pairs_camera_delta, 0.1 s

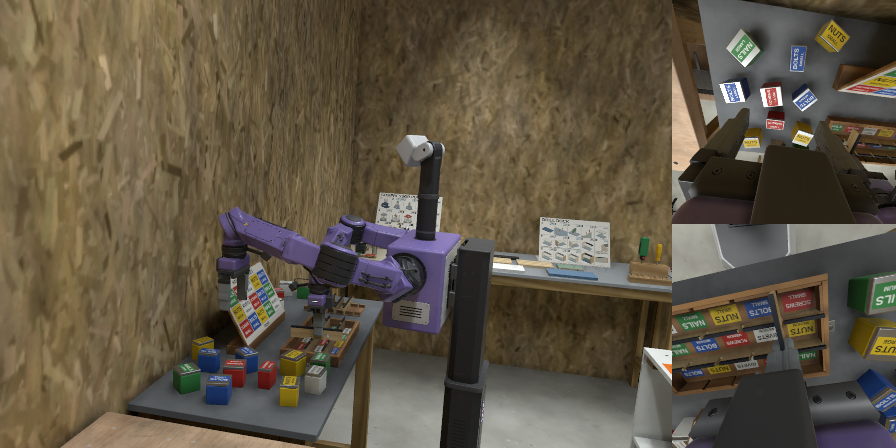R -52 328 1742, -2 99 16, -23 15 -96, 4. L -276 206 1533, -5 99 16, 28 -14 95, 94. Base. Camera 682, 5 -99 -16

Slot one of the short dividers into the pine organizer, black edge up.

R: position x=-1 y=+7 z=+1 grip=-4 | L: position x=+0 y=+0 z=+0 | base forward=+0 left=+0 turn_left=+0.0
